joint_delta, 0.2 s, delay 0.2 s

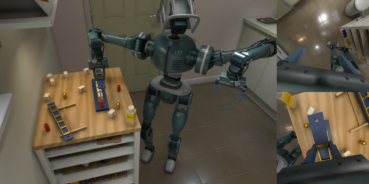R joints 118 72 -100 113 -75 93 0, 409 -317 1161, 12 10 -99, 66 -75 0, 41. L joints 14 116 5 119 122 -94 28, 309 382 1209, 0 0 -100, 0 -100 0, 110. Torso joints 471. Base. Camera 1229 329 1845, -72 -34 -61, -44 90 2

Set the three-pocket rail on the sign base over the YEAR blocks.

R496500502536502494540490 L501500499500500500500500 B500500500
